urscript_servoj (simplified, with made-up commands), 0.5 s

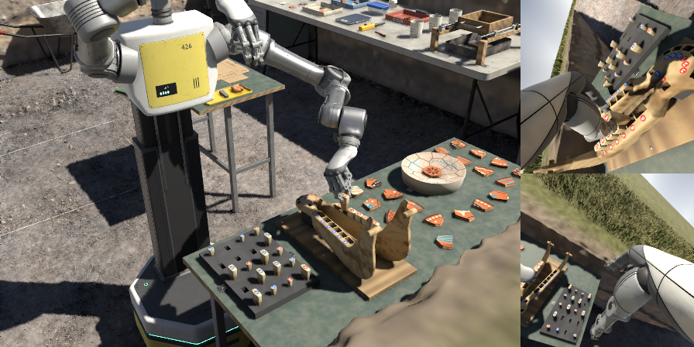R joints 117 39 -62 89 -96 101 -105, 529 56 604, 0 0 -100, 100 0 0, 104, tips 9 -10 133, 25 112 135, 7 113 135, -11 113 131. L joints 24 57 -29 111 69 -53 -48, 635 303 138, 42 7 -90, -20 98 -2, 5, tips 16 -35 134, 17 -64 135, 7 -49 67, -11 -47 60. Torso joints 812. Base. Camera 1727 -537 1055, -76 39 -52, 48 88 -5
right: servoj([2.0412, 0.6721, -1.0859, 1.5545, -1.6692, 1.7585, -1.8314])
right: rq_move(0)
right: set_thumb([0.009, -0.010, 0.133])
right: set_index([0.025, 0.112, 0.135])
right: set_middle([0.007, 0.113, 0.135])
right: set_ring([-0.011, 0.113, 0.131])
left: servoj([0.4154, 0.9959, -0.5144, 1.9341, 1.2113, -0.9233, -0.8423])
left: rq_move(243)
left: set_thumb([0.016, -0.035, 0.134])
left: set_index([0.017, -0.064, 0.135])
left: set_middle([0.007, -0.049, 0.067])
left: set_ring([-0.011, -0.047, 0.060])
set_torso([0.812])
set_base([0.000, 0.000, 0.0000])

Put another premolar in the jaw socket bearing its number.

left: servoj([0.4001, 0.9835, -0.5190, 1.9085, 1.2204, -0.8975, -0.8742])
left: rq_move(255)
left: set_thumb([0.018, -0.048, 0.130])
left: set_index([0.019, -0.051, 0.131])
set_base([0.000, 0.000, 0.0005])
